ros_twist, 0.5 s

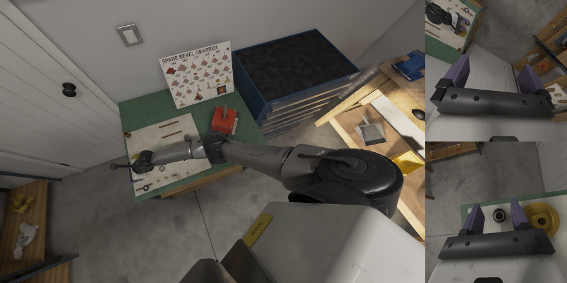R 566 176 901, 30 68 -67, 92 -40 0, 52. L 487 395 1433, 0 0 -100, 0 100 0, 94. Base. Head -45 68. Camera 200 -40 1628, 26 -26 -93, -71 -71 0

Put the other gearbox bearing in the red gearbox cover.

right_twist: {linear: {x: -0.001, y: 0.003, z: -0.044}, angular: {x: 0.00, y: 0.00, z: 0.00}}
right_gripper: {position: 0.052}
left_twist: {linear: {x: 0.000, y: 0.000, z: 0.000}, angular: {x: 0.00, y: 0.00, z: 0.00}}
left_gripper: {position: 0.094}
cmd_vel: {linear: {x: 0.000, y: 0.000}, angular: {z: 0.000}}
head: {pan: 0.00, tilt: 0.00}
